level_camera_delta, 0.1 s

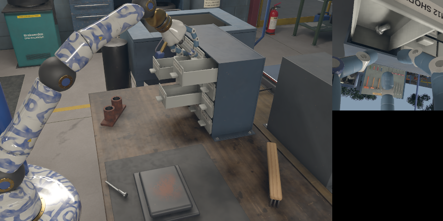R 93 372 1003, 63 69 36, -31 -20 93, 31, tips 0 -24 146, 20 11 146, -21 12 147. Camera 729, 0 53 85, 100 0 0

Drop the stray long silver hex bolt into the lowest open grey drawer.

R464487489502514509501t500500500i500500500m500500500
